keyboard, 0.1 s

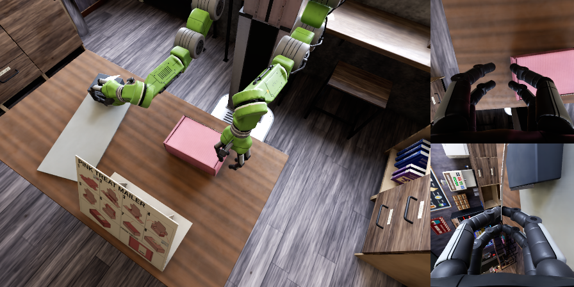R -440 709 582, -84 40 36, 33 91 -25, 0, tips 18 -7 146, 18 4 146, -18 5 146, -18 -5 146. L 70 701 301, -12 98 -17, -79 1 61, 24, tips 18 20 147, 18 -20 147, -18 -20 146, -18 20 147. Base. Camera 880, 3 89 46, 100 -3 0

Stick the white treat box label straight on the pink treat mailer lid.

R> d10 r1 s4 k5 e4 l1
